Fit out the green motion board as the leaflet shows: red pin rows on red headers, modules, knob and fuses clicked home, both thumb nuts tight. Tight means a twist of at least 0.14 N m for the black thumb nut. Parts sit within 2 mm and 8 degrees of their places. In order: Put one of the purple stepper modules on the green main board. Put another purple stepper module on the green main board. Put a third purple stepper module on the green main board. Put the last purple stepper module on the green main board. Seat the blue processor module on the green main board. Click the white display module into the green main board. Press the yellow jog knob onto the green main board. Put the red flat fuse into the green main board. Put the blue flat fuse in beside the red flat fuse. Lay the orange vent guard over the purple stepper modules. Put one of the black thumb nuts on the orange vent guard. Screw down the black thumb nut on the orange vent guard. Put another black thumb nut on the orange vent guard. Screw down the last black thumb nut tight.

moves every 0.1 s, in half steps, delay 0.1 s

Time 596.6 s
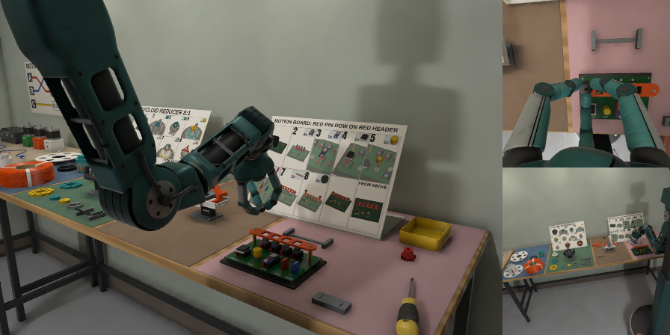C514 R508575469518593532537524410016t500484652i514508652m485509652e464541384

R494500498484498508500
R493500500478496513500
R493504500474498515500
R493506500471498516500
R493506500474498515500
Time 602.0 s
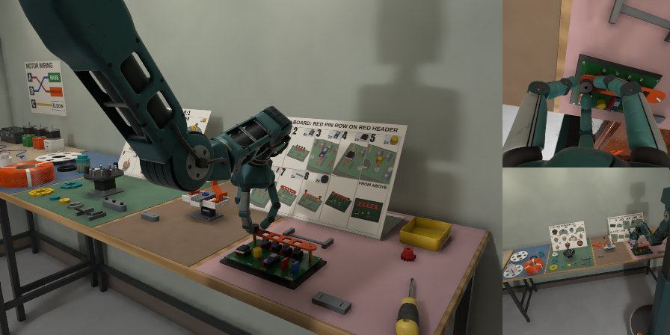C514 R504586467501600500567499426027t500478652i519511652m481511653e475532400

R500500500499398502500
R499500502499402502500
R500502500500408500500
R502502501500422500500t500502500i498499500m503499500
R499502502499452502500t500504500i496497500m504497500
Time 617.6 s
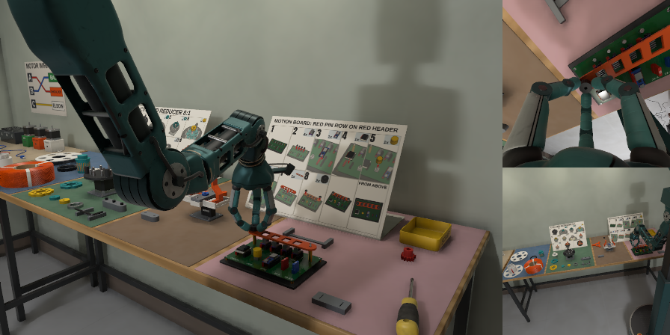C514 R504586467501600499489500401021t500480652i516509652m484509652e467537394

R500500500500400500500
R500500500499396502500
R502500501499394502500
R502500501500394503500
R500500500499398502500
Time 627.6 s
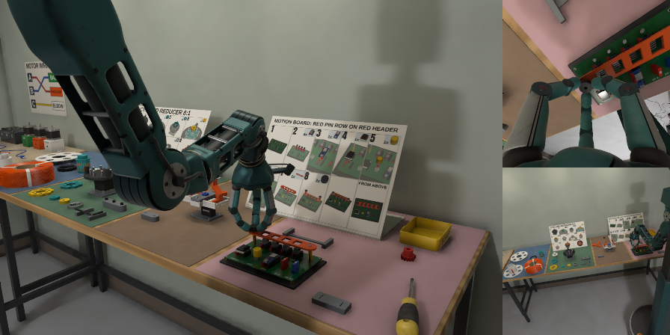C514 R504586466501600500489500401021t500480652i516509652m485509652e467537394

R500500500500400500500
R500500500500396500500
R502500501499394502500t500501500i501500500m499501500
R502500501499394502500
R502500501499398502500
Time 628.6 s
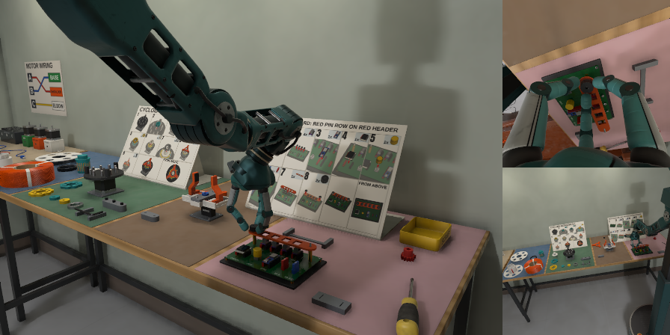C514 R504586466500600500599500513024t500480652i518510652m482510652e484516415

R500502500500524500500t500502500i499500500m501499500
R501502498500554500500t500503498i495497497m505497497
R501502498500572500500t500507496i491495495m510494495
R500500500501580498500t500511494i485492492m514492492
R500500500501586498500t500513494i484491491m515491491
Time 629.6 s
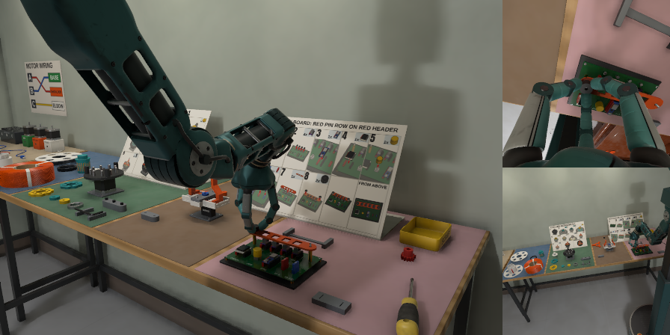C514 R504587467500600499558499419016t500483652i515508652m486508651e475532400

R500498497501586498500
R500498497501580498500
R501498498500574500500
R500498500500564500500t500509496i489493494m511494494
R498498499500540497500t500503499i496498498m504498498
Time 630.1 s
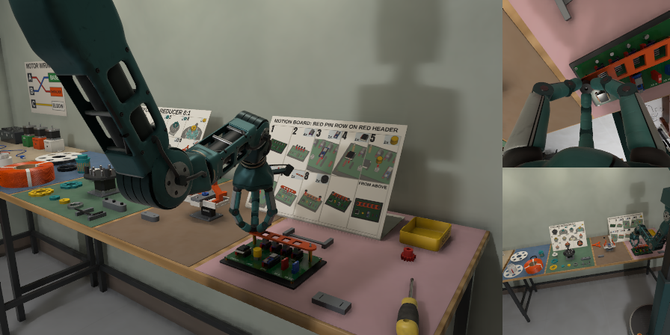C514 R504587467499600500484500401016t500483652i514508651m486508651e467537394

R500496497500512497500t500499500i501500500m499500500
R500496497500472500500t500499500
R501494498500436500500t500498500i501501500m499501500
R500496500500414500500t500499499i501501500
R500498500499406502500m499501500
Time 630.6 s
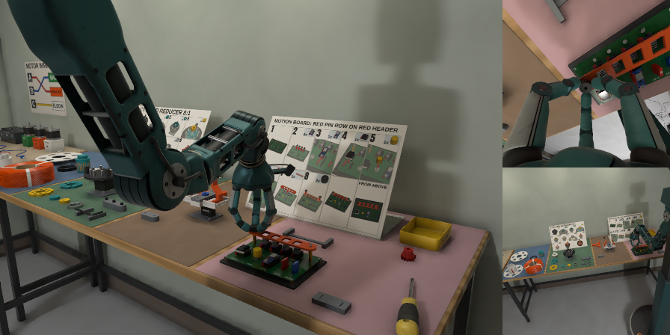C514 R504586467500600500489500401021t500480652i516509652m485509652e467537394

R500500500499400502500
R502500501500396500500
R502500501500394500500
R502500501500394500500
R502500501499398502500
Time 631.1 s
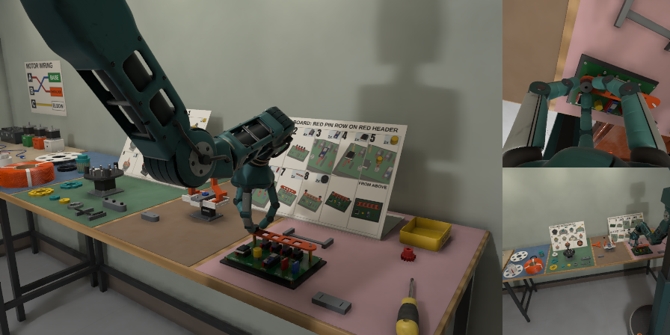C514 R504586466501600500574499433023t500480651i517510652m483510652e477530402

R500500500499402502500m499501500
R500500500500410500500
R499502502500422500500t500501501i498499501m501499501
R499502502499452502500t500503501i501500501m503498501
R500502500497482500500i501500500
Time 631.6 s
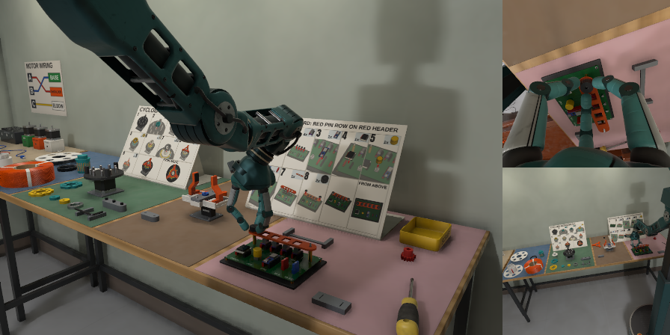C514 R504586467500600500599500513023t500480652i517510652m483510652e484516415

Ri498499499m501499500
R500502500501500498500t500503498i493496497m505497497
Rt500508496i486492494m511494494
Rt500512493i482490490m516491490
R500500500500506500500t500508496i487493493m512493493
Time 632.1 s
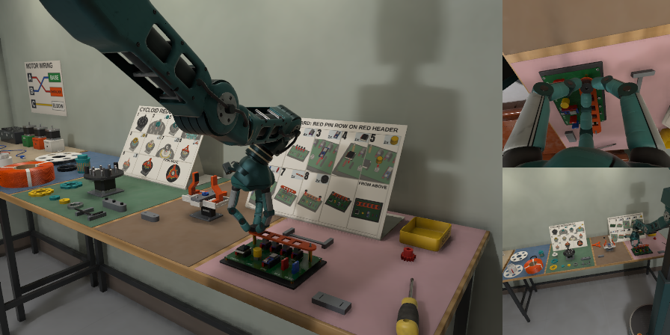C514 R504587467500600500598500521018t500483652i516509652m486508652e484514417

R500500500500528500500t500507497i489493495m510494495
R500500500500554500500
R500500500500570500500
R500500500502578501500i488493493m511493494
R500500500502584501500t500509496i487492493m511493494
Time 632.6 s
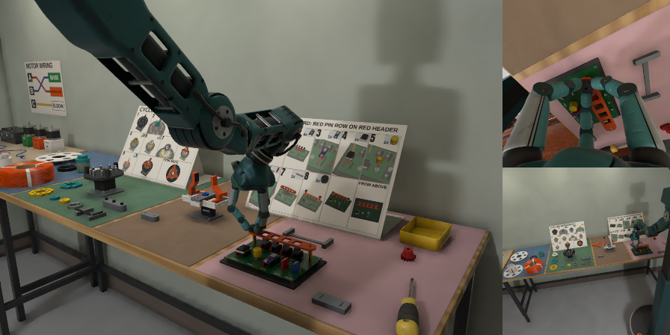C514 R504587467501600499599499487017t500483652i515509652m486508652e483520412

R500500500500588500500m511493494
R500500497500590500500t500510495i484491491m513492492
R501500496500592500500i481489489m516490490
R500500493500592500500t500509495
R498502489497592500500t500506497
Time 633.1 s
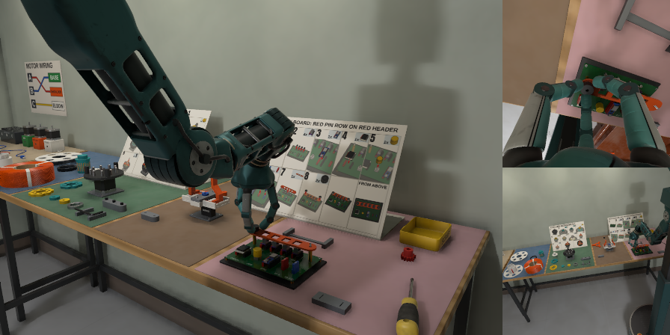C514 R504586468500600501559500419019t500487650i518510654m482510653e475532400

R498502483497590500500
R495502476496586502500
R493502472496580502500
R488502469493570502500
R482502467492544504500t500497501i486492491m517490492
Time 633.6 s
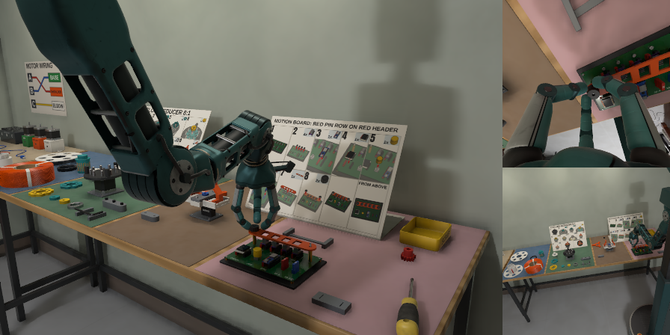C514 R506586471501600504486504401016t500493647i517510654m480512653e467537395

R480502467490514503500t500490504i497498497m507496497
R486500472492474501500t500486505i507504501m498501500
R486498472492438501500t500489504i507504501m497502500
R492500477493416500500i505503501
R501498496498404499500
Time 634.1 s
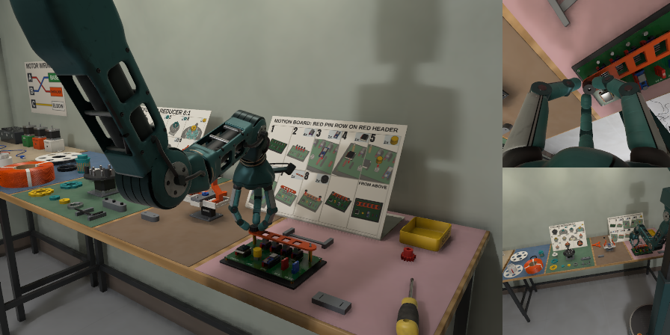C514 R504586467500600500489500401024t500480652i518510652m482510652e467537394

R503502502499398502500i501500500
R502504504499396502500i499499500
R500500503499394502500m501500500
R500498500499394502500
R501498498500398500500
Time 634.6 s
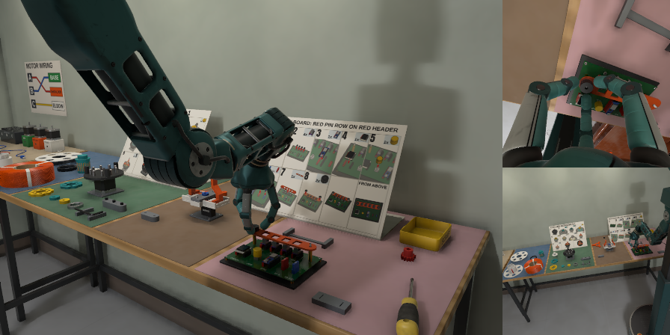C514 R504586467500600500574500433028t500478652i519511653m481511652e477530402

R503500500500402500500
R502502501497410500500
R500502503497422500500t500502500i497498500m502499500
R499502502500452500500t500505500i495497500m504498500
R500500500500486500500m504498500
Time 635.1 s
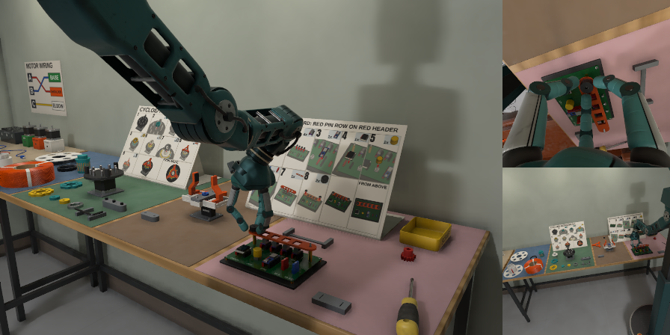C514 R504586467500600500599500513026t500479652i518511653m482511652e484516416

R500500500500526500500t500505500i499499499m504498500
R500502500500556500500t500502499i496497498m502499499
R501502498500572500500t500505497i491495495m507496496
R500502500500578500500t500509495i486492493m511494494
R500500500503584500500t500512494i483490491m514492492
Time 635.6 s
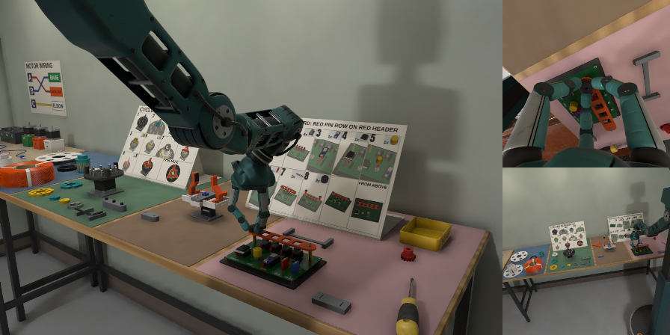C514 R504587467500600499599500487018t500483652i516509653m485508652e483520412

R498500499503588500500t500512494i483490490m514492492
R500500497500592500500
R501500496500594500500t500510495i481489489m515491491
R500500493500592500500t500508496m517491491
R500500487499592502500t500507496
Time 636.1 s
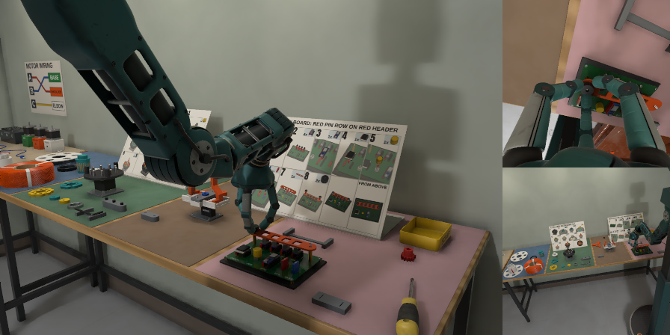C514 R504586468501600500559500419019t500487650i518510654m482510652e475532400

R498502483499590502500
R494502478497586500500
R490502473494580501500m523487489
R487502470493572502500
R482502467493546502500t500496502i486492491m517490492
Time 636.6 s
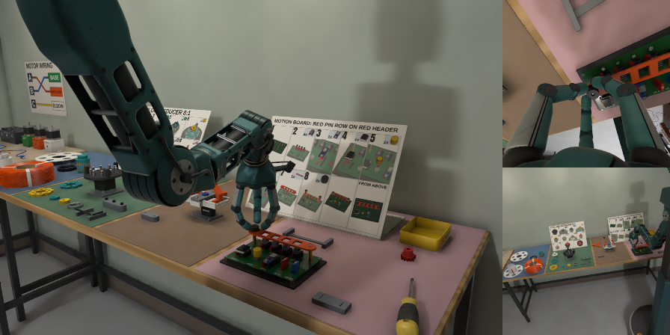C514 R506586471501600503486503401016t500494646i516509654m479512653e467537395

R478502466493516502500t500489505i497498497m508495497
R486498472493474500500t500485506i507504501m499501500
R488498473492438501500i507504501m498501500
R493500482494416501500
R501498498497404500500
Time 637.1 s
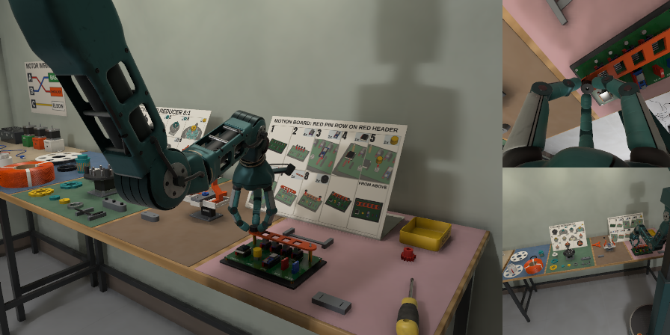C514 R504586466500600500489500401024t500480652i518510652m482510652e467537394

R502502504499398502500
R501502506499396502500i499500500
R500500503500394500500
R501498498500394500500
R501498498499398502500
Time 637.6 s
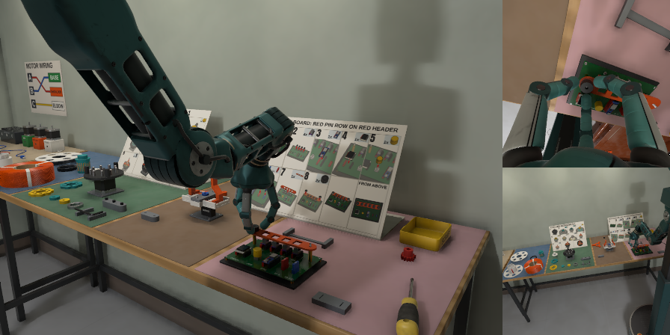C514 R504586467501600500574499433027t500478653i519511653m481511652e477530402

R502498501499402502500
R503502502499410502500
R500504503499422502500t500503500i497498500m502499500
R499502502500452500500t500505500i495497500m504498500
Rt500505500m504498500
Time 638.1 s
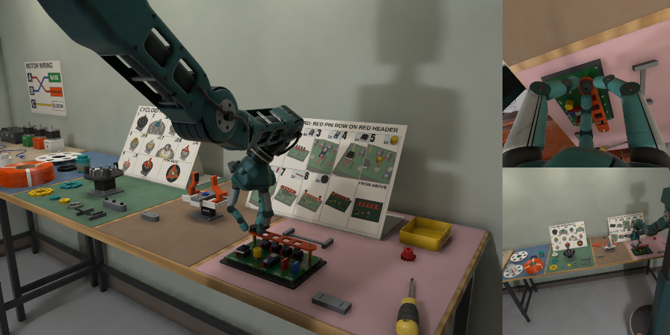C514 R504586467500600500599500513026t500479653i518511653m481511652e484516416

Rt500504500i496498500m504498500
R500502500500500500500t500502499i496498498m502499499
Rt500507496i489494494m508495496
Rt500511494i484491490m513492492
Ri485491492m512493493
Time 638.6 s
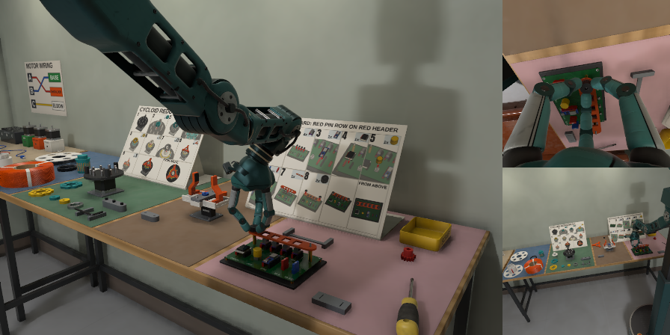C514 R504587467500600500598500521017t500483652i515509653m485509652e485514417

Rt500509496i488493493m510494495
R501500498500516500500
R501500498500542500500
R501500498500564500500i487492493m511494495
R501500498500576500500t500511495i485491492m512493493
R501500498500582500500t500512494i484490490m514492492
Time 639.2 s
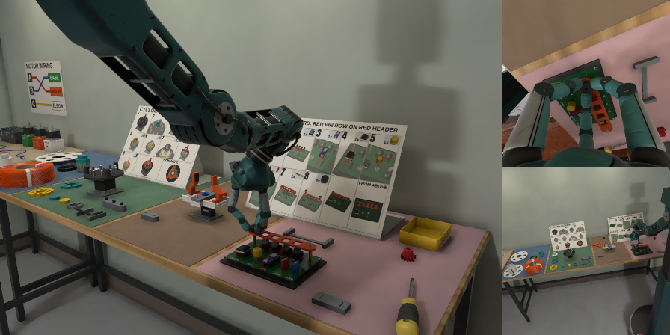C514 R504587467500600500600500494017t500484652i515508652m485508651e483519413

R500500497500586500500t500513494i483490490m515492492
R500500497501590498500t500512494
R501500496500592500500i481489489
R500500493502594501500
R500502490500594500500
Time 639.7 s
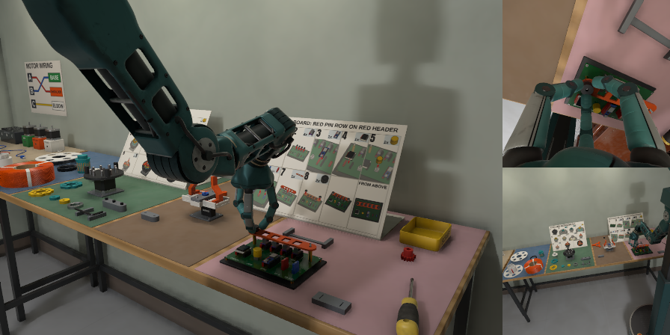C514 R504586468501600500566500425019t500486651i517510654m483510652e476531401

R498502486499592502500m520489490
R493502480496590502500
R494502485498584499500i486492491m520489490
R493506492498576499500i485492491m519489489
R495510496500556500500t500504498i489494493m515491491
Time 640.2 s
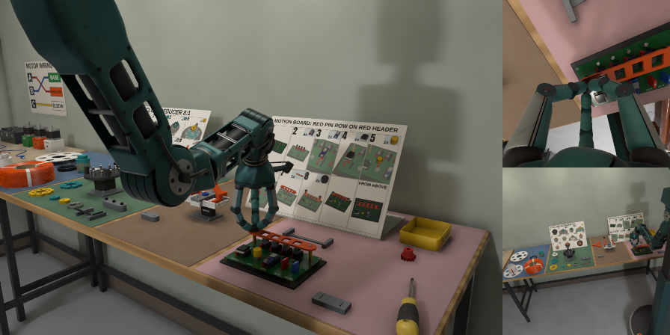C514 R505585467500600500491500400010t500490649i510506650m484509652e467537394

R497510500499528502500t500499500i497498498m505497498
R497510500497492500500t500492502i505503501m496502501
R497506500497452500500t500489503i508505503m493504502
R497506500497424500500t500488504i510506503m492505503
R499506502498410499500t500488504
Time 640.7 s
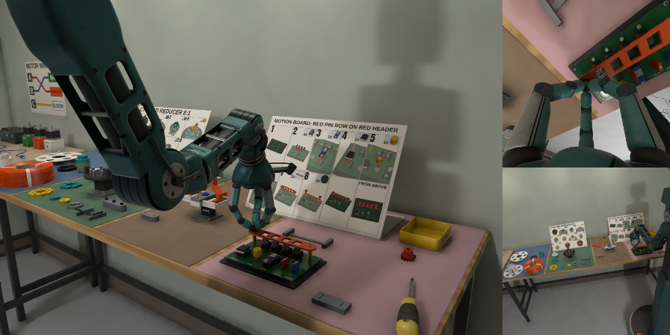C514 R504585466500600500482500402014t500486649i513508650m486508651e466537394

R502502501500402500500i502501501m498501501
R503498500500396500500t500501500
R503498500499394502500
R502498501499394502500
R502500501500396503500
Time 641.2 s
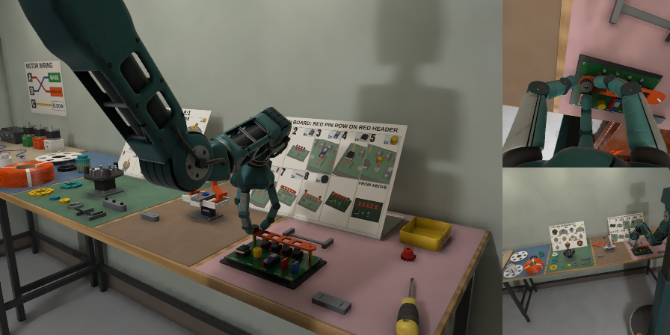C514 R504586466501600499567499426029t500477653i519511653m481511653e476531401

R502500501499400502500
R502500501500406500500
R499502502500414500500
R499502502499436502500t500506500i495497500m505497500
R500502500499468502500
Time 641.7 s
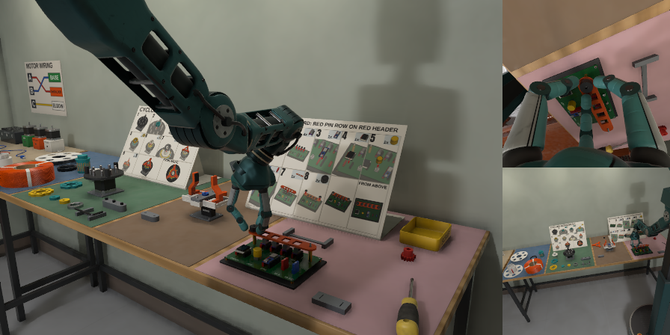C514 R504586467500600500600500507028t500478653i519511653m481511653e484517414

R500502500500506500500t500506500i495497500
R500502500500542500500t500503499i496498498m503498499
R501502498500564500500t500507496i490494494m509495495
R501502498500576500500t500512493i484491490m514492491
R500502500500584500500t500513493i483490490m514492491
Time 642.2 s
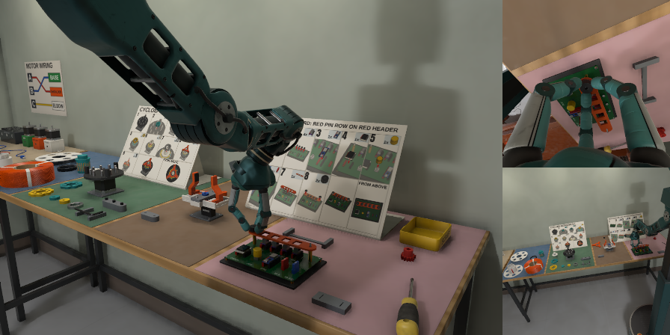C514 R504586467500600500600500495018t500483653i515509653m485508652e483519413

R500500500501590498500m514492492
R500500497501592498500i483490490m515491492
R500500497502594501500
R496500495502594501500
R497502490499596502500
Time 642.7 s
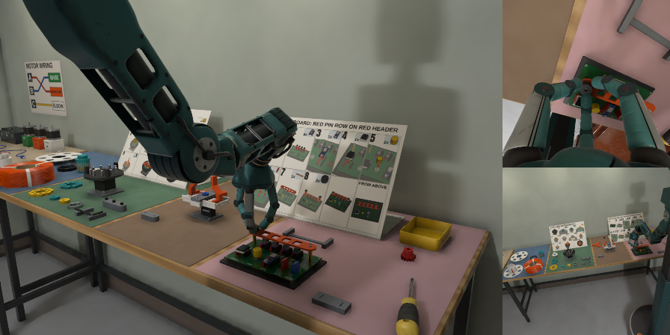C514 R505586468501600500566500425019t500485651i517510653m483510653e476531401

R495502486499594502500t500505497m521489489
R494502481499590502500t500503498
R491502476497586500500
R489504472496580502500t500501500i481489488
R484502468495562504500t500499501i483490489m521488490
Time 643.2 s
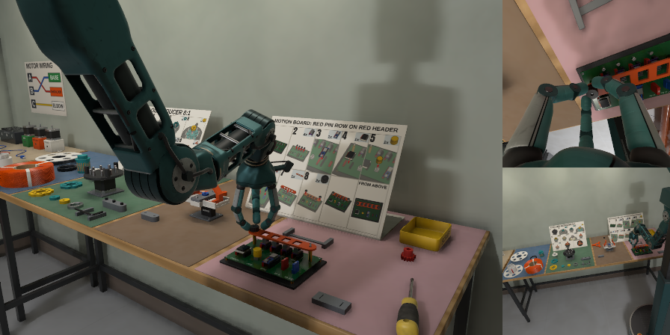C514 R506586471501600502494502400016t500495646i516510654m478512653e468536395

R480502467493534502500t500493504i492495494m514492495
R489500482494496501500t500486505i502501499m502499499
R493500490496454502500t500487504i504502500m499501500
R498502496499426502500t500490503i506503501m496502501
R500504500499410502500t500493502
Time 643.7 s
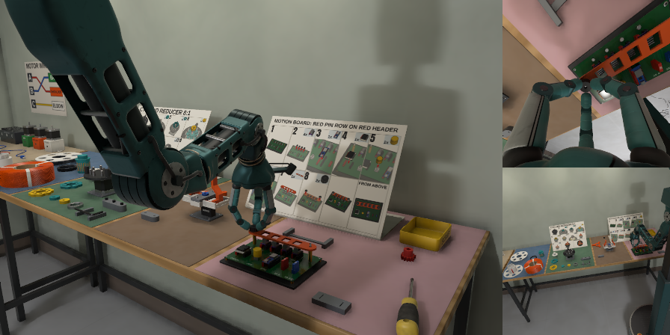C514 R504585466500600500482500402019t500482651i515509651m484509651e466537394

R499502502500402500500t500497501i502501501m499501501
R499498502500396500500t500501499
R500498500500394500500t500502499
R503498502499394502500
R504498501499396502500t500501500
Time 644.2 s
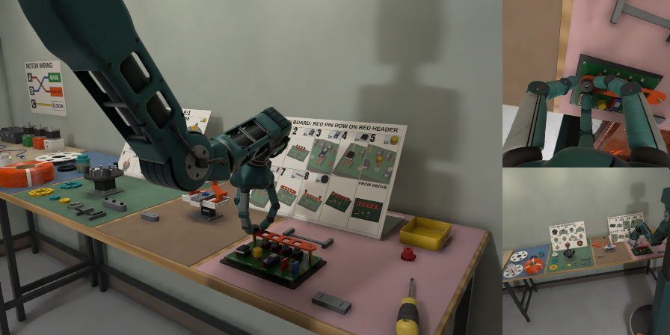C514 R504586466501600500567499426028t500477652i519511653m481511653e475531401

R503498502499400502500
R500502500499406502500
R500504500500414500500
R499502502500436500500t500505500i495497500m505497500
R499502502500468500500
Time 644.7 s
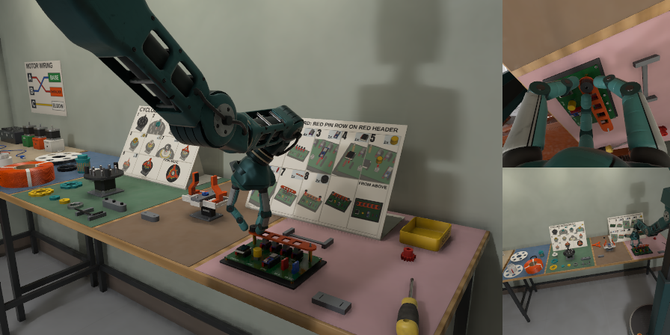C514 R504586466500600500600500507027t500478652i519511653m482511653e484517415

R500502500t500505500i495497500m505497500
Rt500501500i497499499m502499499
Rt500505497i491495495m508495495
Rt500510494i485491491m514492491
Rt500512493i483490489m516491490
